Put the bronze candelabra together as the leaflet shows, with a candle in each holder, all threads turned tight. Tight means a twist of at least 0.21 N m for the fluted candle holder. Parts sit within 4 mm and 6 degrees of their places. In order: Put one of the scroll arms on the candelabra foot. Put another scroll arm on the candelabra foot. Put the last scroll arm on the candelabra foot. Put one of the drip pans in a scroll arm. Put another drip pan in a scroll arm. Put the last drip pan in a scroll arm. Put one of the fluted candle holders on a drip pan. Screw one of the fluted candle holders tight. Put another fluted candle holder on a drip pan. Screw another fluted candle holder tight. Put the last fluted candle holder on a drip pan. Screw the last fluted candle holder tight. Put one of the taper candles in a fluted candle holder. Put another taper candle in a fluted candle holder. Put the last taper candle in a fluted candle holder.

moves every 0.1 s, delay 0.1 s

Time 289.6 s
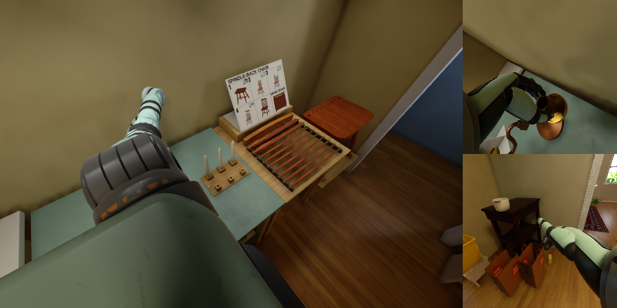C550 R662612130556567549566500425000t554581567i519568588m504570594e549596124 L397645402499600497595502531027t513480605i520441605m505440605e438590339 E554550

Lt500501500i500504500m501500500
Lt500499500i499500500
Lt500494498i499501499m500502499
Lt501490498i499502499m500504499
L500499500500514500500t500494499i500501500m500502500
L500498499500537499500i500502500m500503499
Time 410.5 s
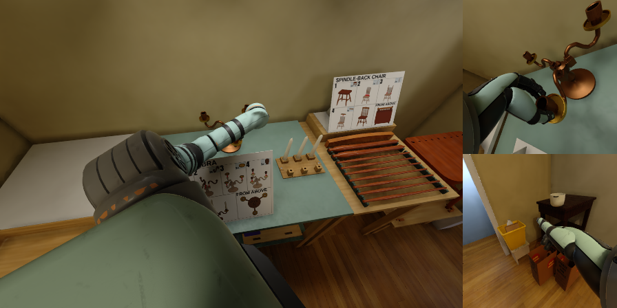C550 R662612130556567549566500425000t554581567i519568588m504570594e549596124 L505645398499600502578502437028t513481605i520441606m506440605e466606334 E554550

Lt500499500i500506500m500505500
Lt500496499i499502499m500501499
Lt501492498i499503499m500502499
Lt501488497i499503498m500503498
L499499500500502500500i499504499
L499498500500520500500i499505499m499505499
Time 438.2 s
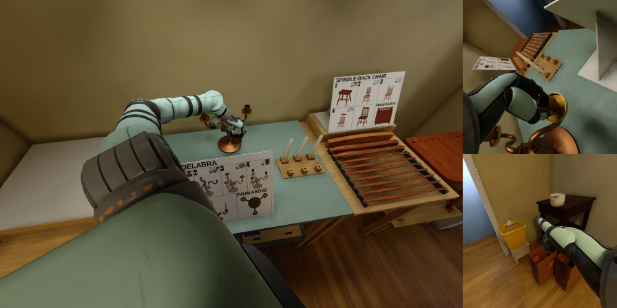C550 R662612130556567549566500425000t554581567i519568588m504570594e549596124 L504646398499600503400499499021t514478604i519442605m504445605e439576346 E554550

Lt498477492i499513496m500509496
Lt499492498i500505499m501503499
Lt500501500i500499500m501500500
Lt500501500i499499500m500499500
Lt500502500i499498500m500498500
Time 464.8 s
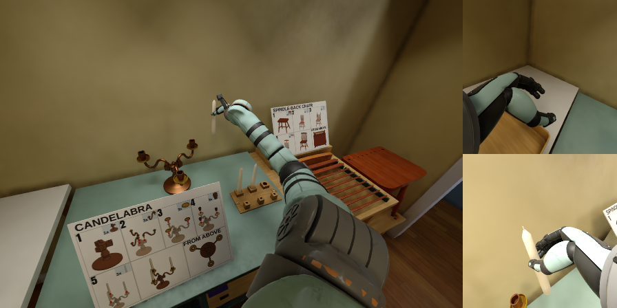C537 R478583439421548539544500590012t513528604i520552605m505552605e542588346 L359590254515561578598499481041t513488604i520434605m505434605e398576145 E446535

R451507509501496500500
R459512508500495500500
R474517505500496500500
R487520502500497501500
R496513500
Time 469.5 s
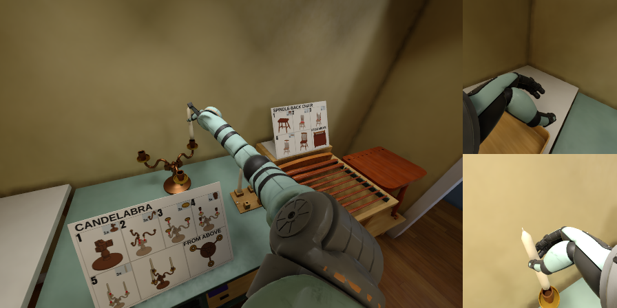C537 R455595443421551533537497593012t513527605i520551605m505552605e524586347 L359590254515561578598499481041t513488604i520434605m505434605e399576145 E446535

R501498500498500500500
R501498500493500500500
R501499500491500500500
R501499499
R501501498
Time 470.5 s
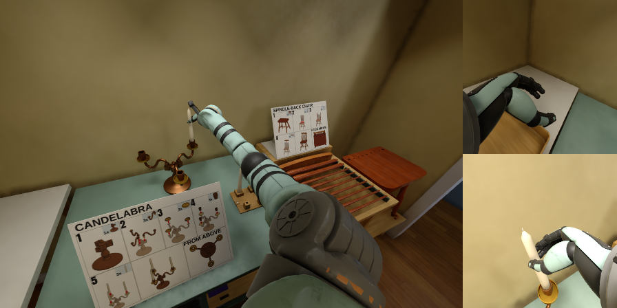C537 R455598443421554528537506593012t513527605i520551605m505552605e522584347 L359590254515561578598499481041t513488604i520434605m505434605e399576145 E446535

R501504498
R501504498
R501503499
R501503499
R500503498
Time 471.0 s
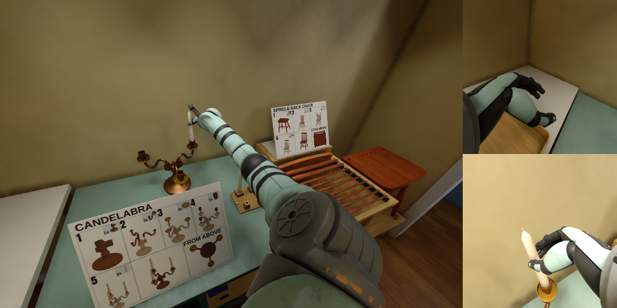C537 R455601443421554528537506593012t513527605i520551605m505552605e522585347 L359590254515561578598499481041t513488604i520434605m505434605e399576145 E446535

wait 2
R501499499
hold
Rt500507498i499497499m500497499
Rt500501500i500499500m500499500
Rt500499500i500501500m500501500
Rt500499500i500502500m500502500
Rt500498500i500502500m500502500
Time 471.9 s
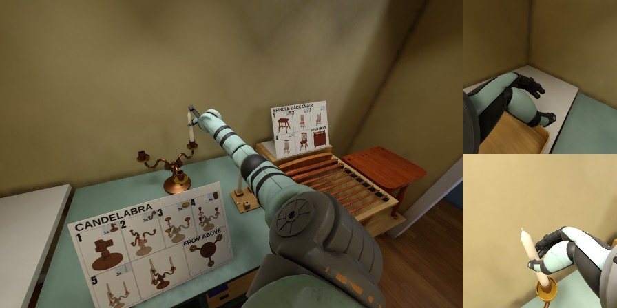C537 R455601443421554528537506593015t513525605i520553605m505553605e522586347 L359590254515561578598499481041t513488604i520434605m505434605e399576145 E446535

Rt500498500i500503500m500503500
Rt500492500i500507500m500507500
Rt500489499i500510500m500510500
hold
Rt500495500i500505500
hold
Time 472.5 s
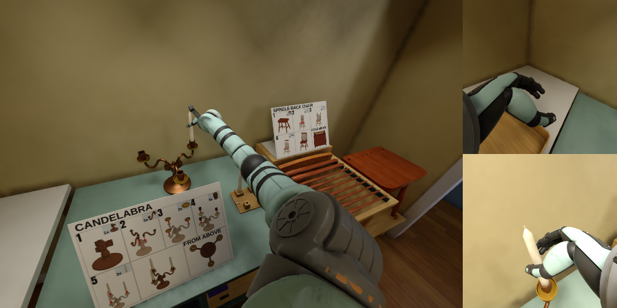C537 R455601443421554528537506593036t513515604i520563605m505563605e522586347 L359590254515561578598499481041t513488604i520434605m505434605e399576145 E446535

Ri500501500
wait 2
R512497495t500501500i500499500
R525496490
R536496485500501500500
R543497481501503501500
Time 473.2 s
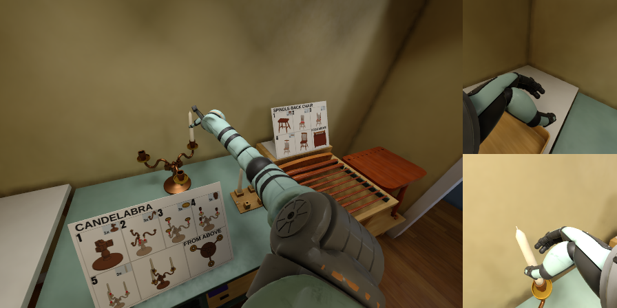C537 R463601440421554529538506592037t513514605i520564605m505564605e533591345 L359590254515561578598499481041t513488604i520434605m505434605e399576145 E446535

R549503477502508501500
R553508473503512501500e546526475
R554511471504513501500e543526469
R554512471504512501500e538525465
R554513471502509501500e538519464
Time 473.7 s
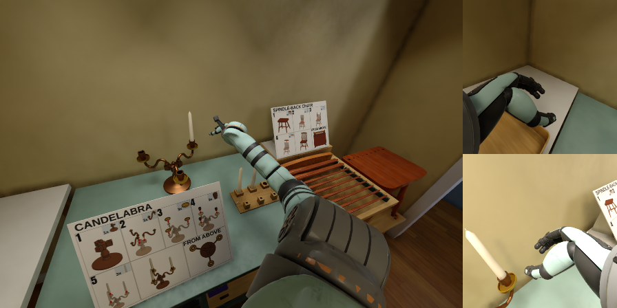C537 R490605427427551546554502584036t513515605i520563605m505564605e557604330 L359590254515561578598499481041t513488604i520434605m505434605e398576145 E446535

R555515471501506500500e541513463
R555515472501503500500e543506462
R555515472e543500460
R554518472e540496458
R553522472e536494458
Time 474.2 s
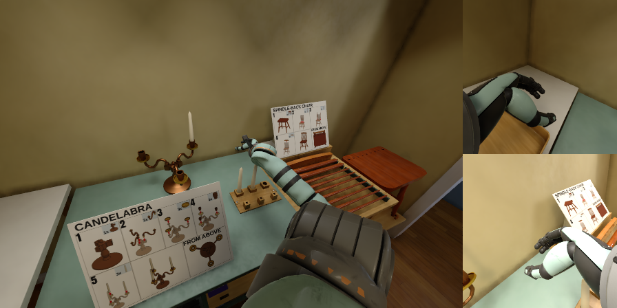C537 R520613412431550552560500580036t513515605i520563605m505564605e580607309 L359590254515561578598499481041t513488604i520434605m505434605e398576146 E446535

R549528473e529495458
R544533475e520497461
R536536479e511501468
R526538484e503505476
R512535493e494509488
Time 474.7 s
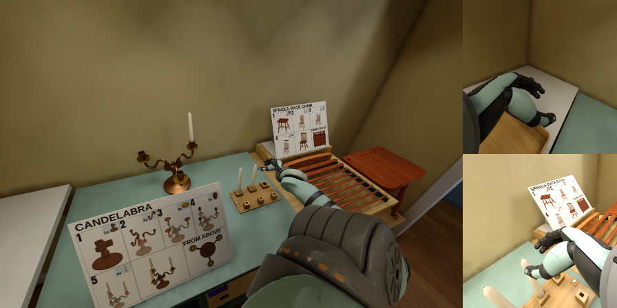C537 R543632400431550552560500580036t513515605i520563605m505564605e589606290 L359590254515561578598499481041t513488604i520434605m505434605e398576146 E446535

R501528500
R498516501
hold
hold
hold
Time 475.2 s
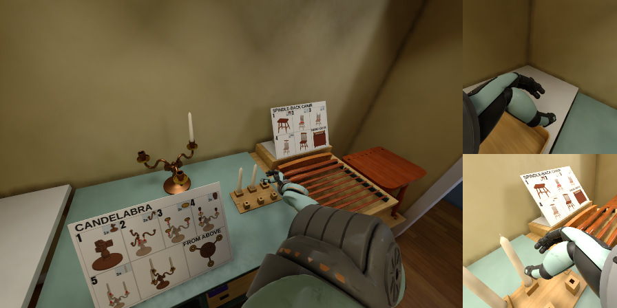C537 R545642399431550552560500580036t513515605i520563605m505564605e586610289 L359591254515561578598499481041t513488604i520434605m505434605e398576146 E446535

hold
hold
R500498501
hold
hold
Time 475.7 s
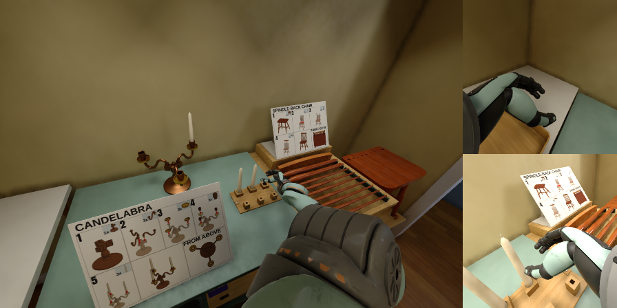C537 R545642400431550552560500580036t513515605i520563605m505564605e586610290 L359591254515561578598499481041t513488604i520434605m505434605e398576146 E446535

hold
R493500504
R485503510
R482504512
R482503512
R486502510
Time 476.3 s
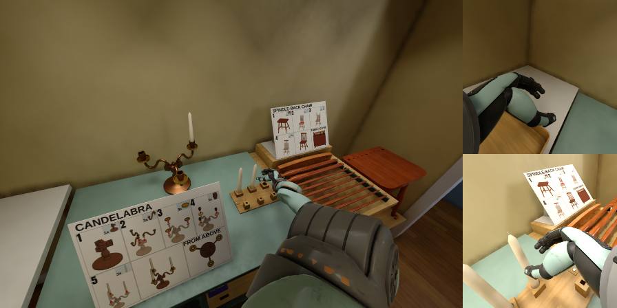C537 R538644404431550552560501580036t513515605i520563605m505564605e580614295 L359591254515561578598499481041t513488604i520434605m505434605e398576146 E446535

R490501508
R494500504
hold
hold
hold
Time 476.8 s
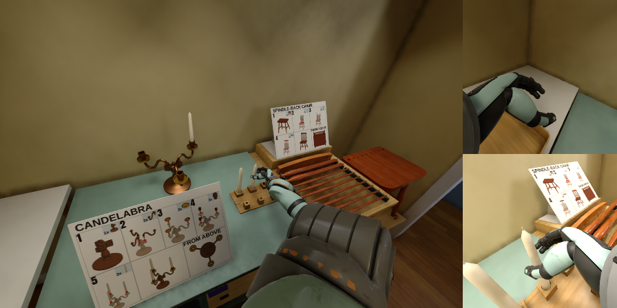C537 R534645407431550552560500580036t513515605i520563605m505564605e577615297 L359591254515561578598499481041t513488604i520434605m505434605e398576146 E446535

hold
Rt500503500i500498500m500498500
Rt500506500i500495500m500496500
Rm500496500
Rt500505500i500495500m500496500
Rt500505500i500495500m500496500
Rt500505499m500496500
Rt500505499i500495500m500496500
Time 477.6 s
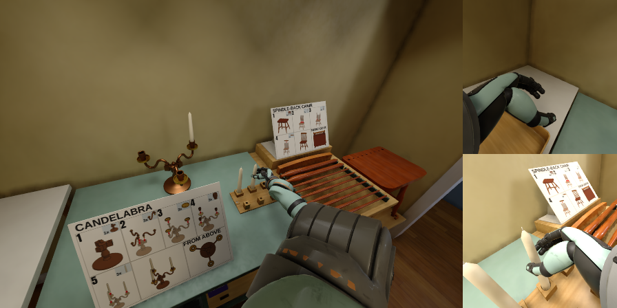C537 R534645407431550552560500580022t513522605i520556605m505558605e577615297 L359591254515561578598499481041t513488604i520434605m505434605e398576146 E446535

Rt500504500i500495500m500496500
Ri500495500m500496500
Rt500501500i500497500m500496500
Rt500498500i500501500m500496500
Rm500496501
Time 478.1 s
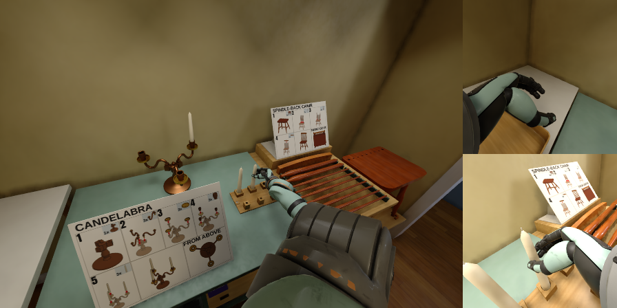C537 R534645407431550552560500580014t513525605i520552606m505552605e577615297 L359591254515561578598499481041t513488604i520434605m505434605e398576146 E446535

Rm500495500
Rt500506499i500496499m500499499
Rt501511497i499494498m500498498
Rt501513497i499493499m500498498
Ri499495499m500496498
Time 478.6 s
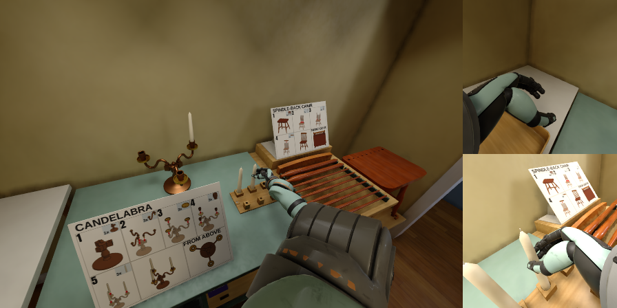C537 R534645407431550552560500580012t513526604i520551605m505550605e577615297 L359591254515561578598499481041t513488604i520434605m505434605e398576146 E446535

Ri499494498
hold
hold
hold
hold
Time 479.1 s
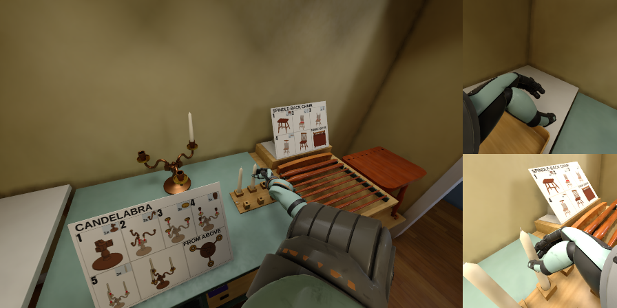C537 R534645407431550552560500580012t513526604i520551605m506550605e577615297 L359591254515561578598499481041t513488604i520434605m505434605e398576146 E446535

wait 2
R501496499
R501493499
R501490499
R500488499
R500485500
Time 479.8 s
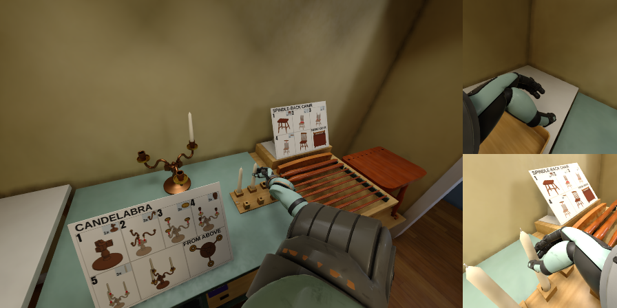C537 R534642407431550552560500580012t513526604i520550605m506550605e578614297 L359591254515561578598499481041t513488604i520434605m505434605e398576146 E446535

R500482500
R498479500501499500500e510491505
R495475502501497500500e513486510
R485473506500491500500e516476521
R474471511500485500500e517465533
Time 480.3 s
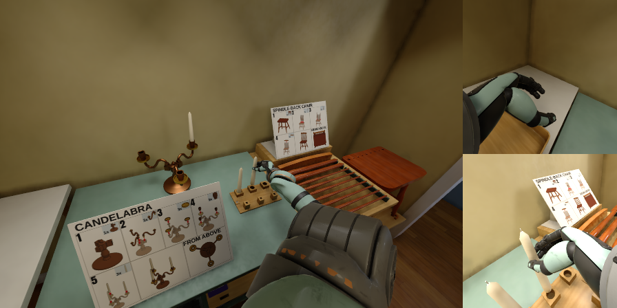C537 R532631408429550549557500582012t513526604i520550605m506550605e584607303 L359590254515561578598499481041t513488604i520434605m505434605e398576146 E446535

R464470513500481501500t501512496i499494498e513456543
R456470513499479501500e506449548
R451470511499480500500e495451548
R449471509500483500500i499493498e487457543
R448473506500487500500e480469537
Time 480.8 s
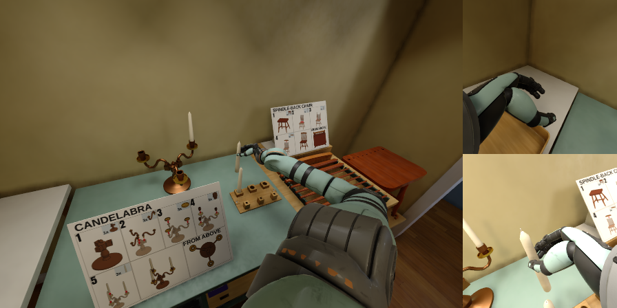C537 R508616413416550522525501597011t513526604i520550605m506551605e584583327 L359590254515561578598500481041t513488604i520434605m505434605e398576146 E446535

R447474504500491500500e475482530
R446474503500494500500e470494526
R445475502e466501523
R445477501500498500500e462508520
R444477500e458511518
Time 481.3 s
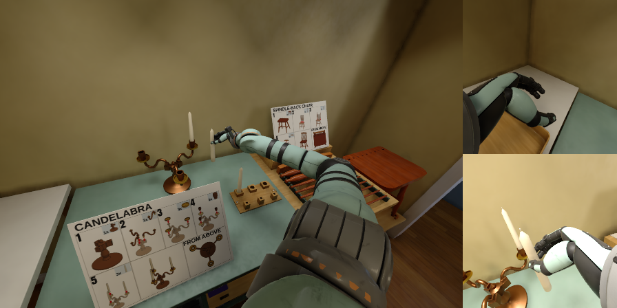C537 R478604416414550511513501599011t512526604i520550605m506551605e567581340 L359590254515561578598499481041t513488604i520434605m505434605e398576145 E446535

R444479500e454511516
R443479500e450509514
R443480499e446506513
R442482499e444504509
R442484499501501500500e441502506
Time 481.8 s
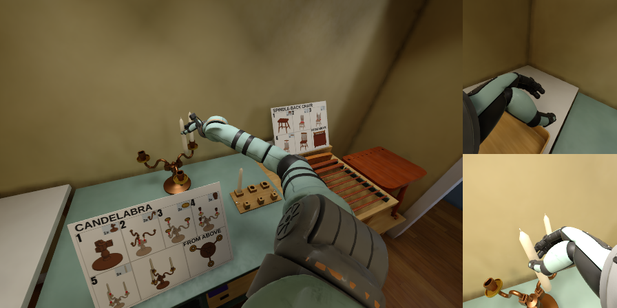C537 R447594416414550510512501599011t512526604i520550605m506551605e540585347 L359590254515561578598499481041t513488604i520434605m505434605e398576145 E446535

R442485498e440498502
R441487497e438494498
R441490496e438489495
R446493496
R454496496
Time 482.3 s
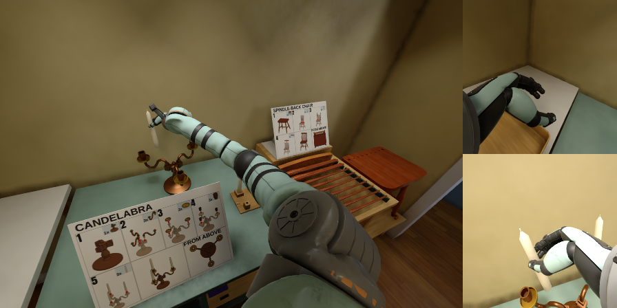C537 R416588416414550510512501599011t512526604i520550605m506551605e508580346 L359590254515561578598499481041t513488604i520434605m505434605e399576145 E446535

R468505497t503512497
R481513497
R492510498
hold
hold
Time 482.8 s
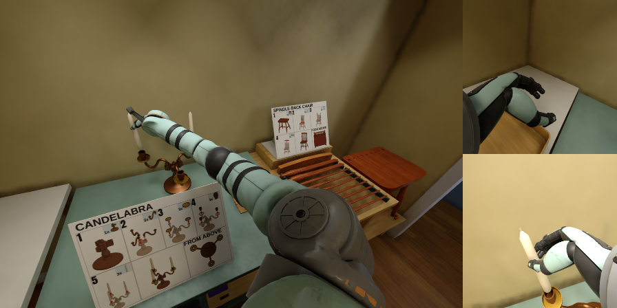C537 R403592415414550511513500599011t513526605i520550605m506551605e497577342 L359590254515561578598499481041t513488604i520434605m505434605e399576145 E446535

hold
hold
hold
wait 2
R502498498
hold
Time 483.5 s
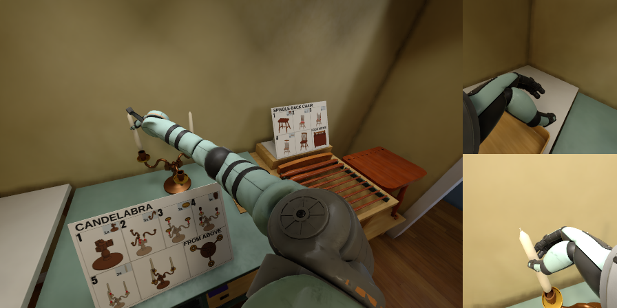C537 R403592415414550511513500599011t513526605i520550605m506551605e497578342 L359590254515561578598499481041t513488604i520434605m505434605e399576145 E446535

hold
R501498499500499500500
R501500499499499500500
R503503499498500501500
R503504499498500501500
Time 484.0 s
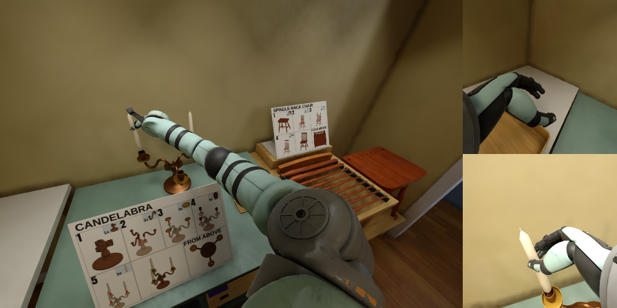C537 R403593415414550510512502599011t513526605i520550605m506551605e497578342 L359590254515561578598499481041t513488604i520434605m505434605e399576145 E446535

hold
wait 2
R502498499
R502499498t501512496i499492497m499497499
R502501498499500500500
R502501499
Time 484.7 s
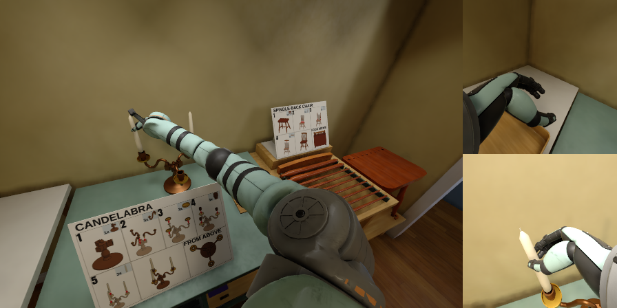C537 R403595415414550509512504599011t513527604i521550605m505551605e498578342 L359590254515561578598499481041t513488604i520434605m505434605e399576145 E446535

R502501499
R502502499
R502503499
R502504499
R501506499
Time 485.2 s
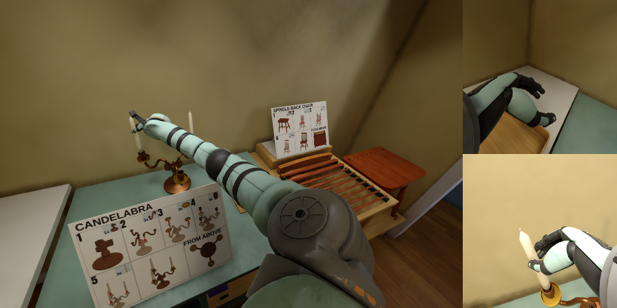C537 R403596415413549509512504599011t513527604i521550605m505551605e497579342 L359590254515561578598499481041t513488604i520434605m505434605e399576145 E446535

R501507500
R501499501500500500500
hold
hold
hold
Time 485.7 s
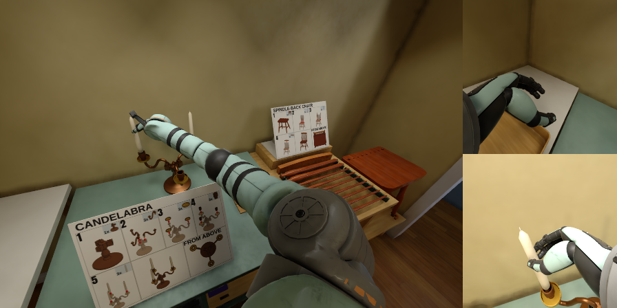C537 R403596415413549509512503599011t514527604i521550605m505550605e497579342 L359590254515561578598499481041t513488604i520434605m505434605e399576145 E446535

R502499498
hold
hold
R501496500
R501493500
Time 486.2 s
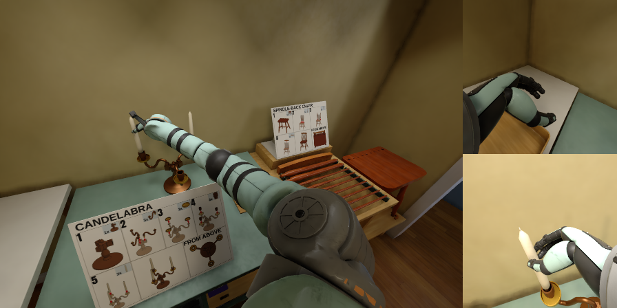C537 R404596415414550509512504599011t514527604i521550605m505551605e497579342 L359590254515561578598499481041t513488604i520434605m505434605e399576145 E446535

R501493499
hold
hold
hold
R502498499499500499500
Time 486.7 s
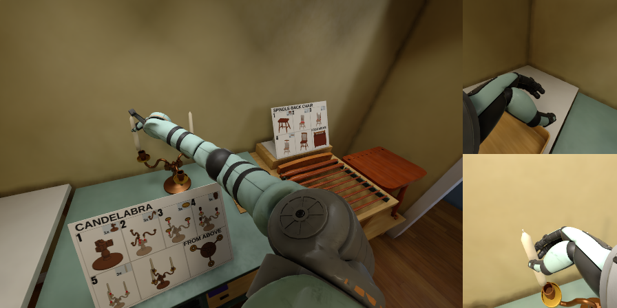C537 R404595415414549509512504599011t513527604i521550605m505551605e498579342 L359590254515561578598499481041t513488604i520434605m505434605e399576145 E446535

R501498500495501493500
R501497501491501488500t501511497i497491497
R500498499493500491500
R501500498497499496500
R502500499
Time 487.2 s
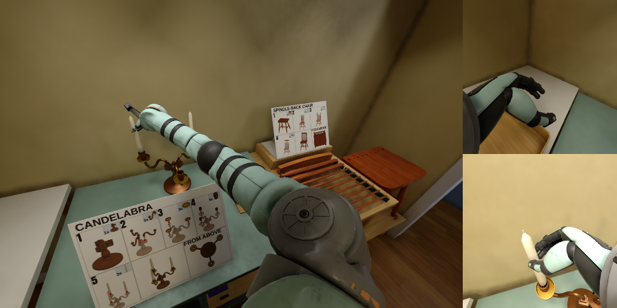C537 R404595415421561503513512598011t512527604i520550605m505550605e492572342 L359590254515561578598499481041t513488604i520434605m505434605e399576145 E446535

R502501499
R502503499
R502504499
R502504498
R502504498
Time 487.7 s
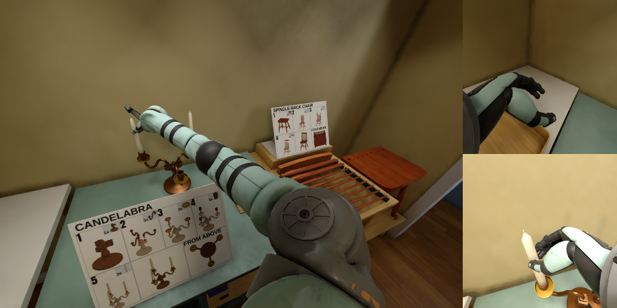C537 R404598415421561503513512598011t512527604i520550605m505550605e492572341 L359590254515561578598499481041t513488604i520434605m505434605e399576145 E446535

R502503499
R502503499
R502504498
R502504498
R502502499
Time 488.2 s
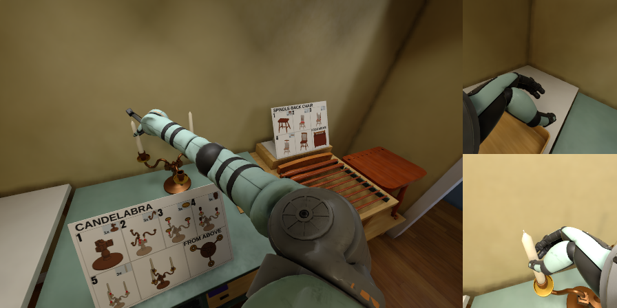C537 R404601415421561503513512598011t512527604i520550605m505550605e492573341 L359590254515561578598499481041t513488604i520434605m505434605e399576145 E446535

hold
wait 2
Rt501507498i499495498m500499500
Rt500501500i500499500
Rt500499500i500501500m500501500
Rt500498500i500501500m500502500
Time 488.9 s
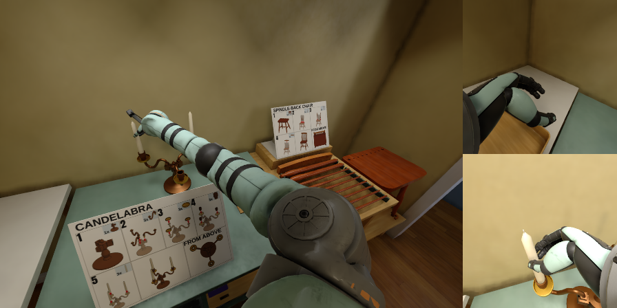C537 R404601415421561503513512598013t513525605i520551606m505551605e491573341 L359590254515561578598499481041t513488604i520434605m505434605e399576145 E446535

Rt500498500i500502500m500503500
Rt500498500i500503500m500503500
Rt500493500i500508500m500508500
Rt500490500i500512500m500511500
hold
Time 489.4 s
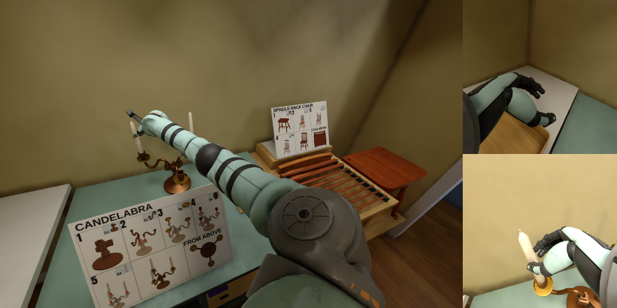C537 R404601415421561503513512598027t512519605i520559605m505559605e491573341 L359590254515561578598499481041t513488604i520434605m505434605e399576145 E446535

Rm501506500
hold
hold
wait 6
R502498498
hold
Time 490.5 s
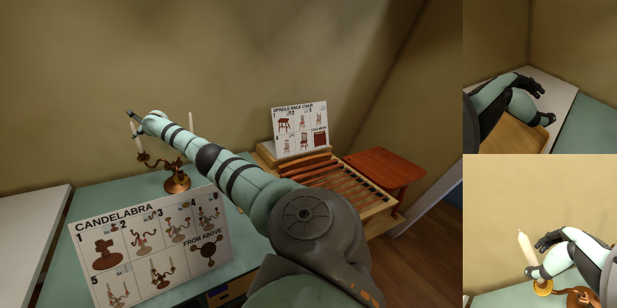C537 R404601415421561503513512598038t512514605i520565605m506565605e492574341 L359590254515561578598499481041t513488604i520434605m505434605e399576145 E446535

hold
R514497498t500501500i500499500m500499500
R527496498
R539496497500501501500
R547496496501501501500
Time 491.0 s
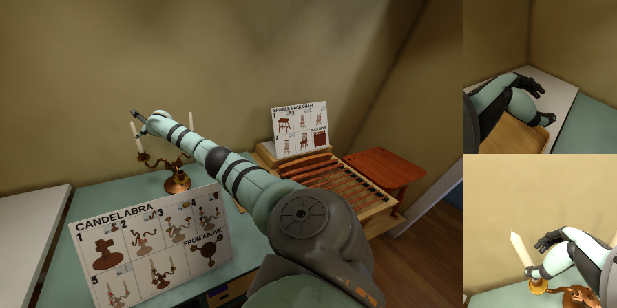C537 R411601414421561504514511598037t512514605i520564605m506564605e505581344 L359590254515561578598499481041t513488604i520434605m505434605e399576145 E446535

R555499495501502501500e559518508
R560503493501503502500
R562506491501502502500
R562507490501502501500
R562509490
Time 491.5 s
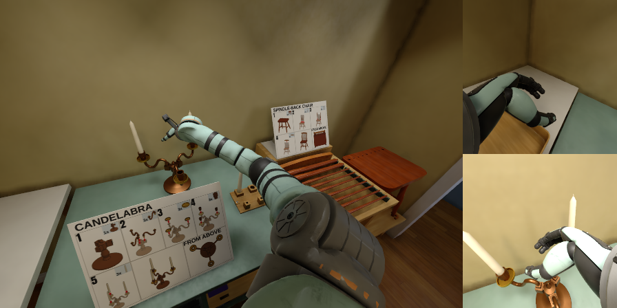C537 R442602411420559509518509598036t512515605i520564605m506564605e539590345 L359590254515561578598499481041t513488604i520434605m505434605e399576145 E446535

R561510489
R561511489500501501500e559493484
R561511490501502501500
R561511490502502501500
R561511490502503501500
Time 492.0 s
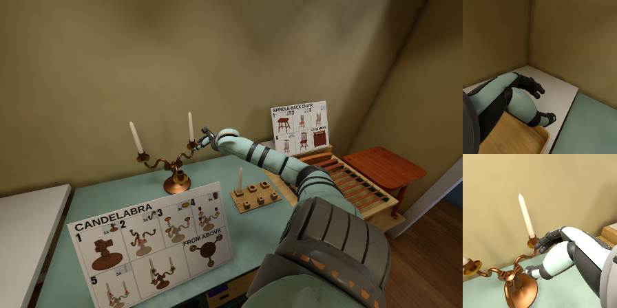C537 R475609406419558513521508597036t512515605i520564605m506564605e570588335 L359590254515561578598499481041t513488604i520434605m505434605e398576145 E446535

R561512490502504501500
R560514490502504502500
R559517489502504502500
R558520488503505501500
R556525486503506502500
